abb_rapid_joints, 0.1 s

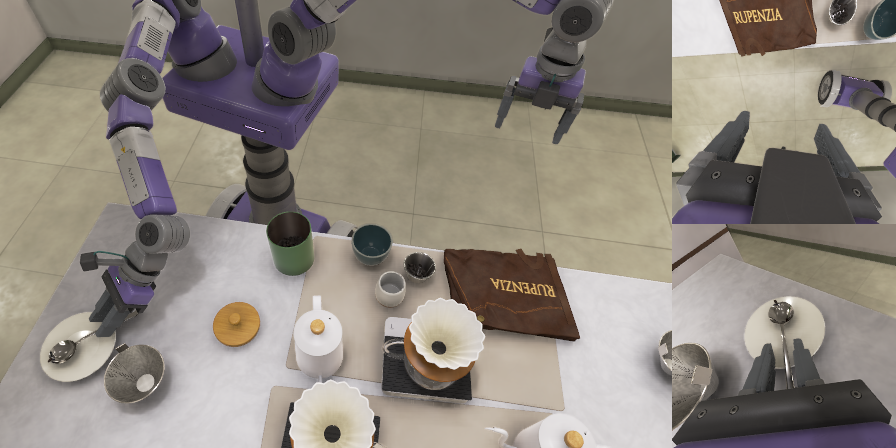R joints -18 95 26 38 -108 63 -75, 693 61 40, 69 -35 -63, -49 -87 -5, 28. L joints 70 16 -12 69 0 76 -81, 111 679 279, 0 0 -100, 0 -100 0, 94. Torso joints 300. Camera 841 607 855, -54 -23 -81, -40 92 0
T_ROB_R: MoveAbsJ [-17.8,94.5,26.4,38.5,-108.2,63.4,-75.3], vmax, fine, tool0;
T_ROB_R: g_MoveTo 28.1;
T_ROB_L: MoveAbsJ [69.8,15.8,-12.3,69.0,0.3,75.8,-81.1], vmax, fine, tool0;
T_ROB_L: g_MoveTo 94.0;
Set_torso [300.2];

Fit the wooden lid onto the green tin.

T_ROB_R: MoveAbsJ [-17.0,90.3,29.0,44.0,-109.0,65.2,-76.1], vmax, fine, tool0;
T_ROB_R: g_MoveTo 31.1;
T_ROB_L: MoveAbsJ [69.8,15.7,-12.3,69.1,0.3,75.6,-81.1], vmax, fine, tool0;
